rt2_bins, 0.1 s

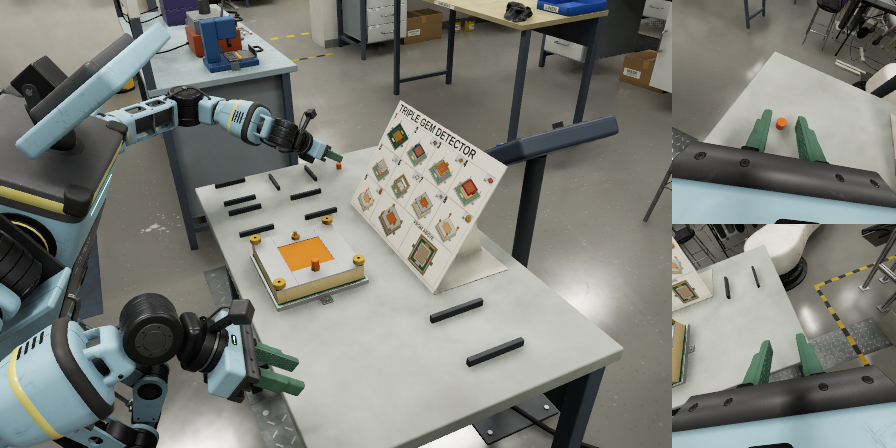R 524 -480 166, 76 9 -64, 12 -99 0, 34. L 689 447 48, 69 41 -59, 51 -86 0, 34. Base. Camera 554 -1004 749, 7 84 -54, 99 -12 -5

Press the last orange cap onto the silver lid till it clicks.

0 128 128 128 128 128 128 176 128 128 128 128 128 128 177 128 128 128
